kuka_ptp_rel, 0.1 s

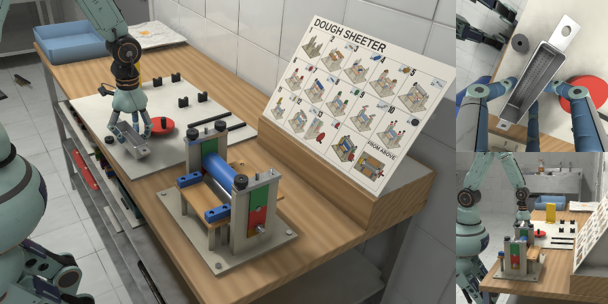R joints 3 14 133 1 25 -6, 331 -15 49, 0 0 -100, 100 4 0, 41, tips 0 -36 147, 21 15 145, -20 14 144. Torso joints 280. Base. Camera 13 -978 660, 46 69 -56, 84 -54 2

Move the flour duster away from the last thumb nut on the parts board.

PTP_REL {A1 -0.85, A2 -1.66, A3 -0.36, A4 -0.22, A5 2.04, A6 -1.47}
GRIP(26.5)
SET_index({index_x 1.2, index_y -0.6, index_z 1.0})
SET_middle({middle_x -1.1, middle_y -0.5, middle_z 0.8})
